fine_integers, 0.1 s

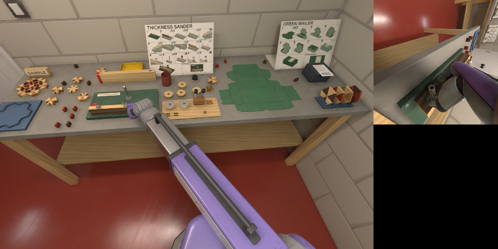R 519 620 48, 79 10 -60, -39 85 -36, 12, tips 15 26 122, 15 69 123, 6 36 85, -8 31 78, -18 32 69. Base. Camera 25 198 729, 57 20 -80, 33 -94 0
51900,61973,4758,-6541,21245,-1840,1210,1496,2565,12212,1474,6931,12299,630,3619,8506,-847,3128,7803,-1777,3211,6904,0,0,0

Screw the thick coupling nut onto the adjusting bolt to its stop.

51896,61822,4673,-6633,21213,-2086,1204,1458,2556,12216,1464,6922,12298,634,3616,8682,-847,3129,7806,-1769,3277,7037,0,0,2
